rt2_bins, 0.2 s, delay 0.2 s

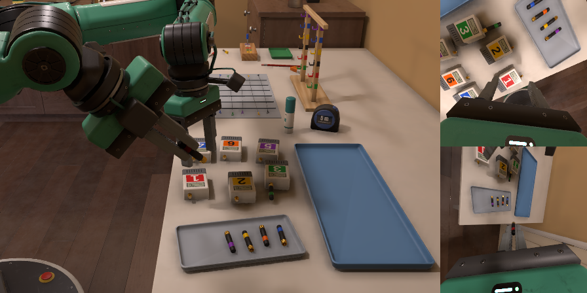R 659 300 235, 13 70 -71, 13 69 71, 8. L 472 442 101, 11 4 -99, 33 -94 0, 66. Camera 1109 35 506, -72 52 -46, 58 81 0

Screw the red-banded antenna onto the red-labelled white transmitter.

0 128 128 128 128 128 128 255 120 129 118 127 137 75 103
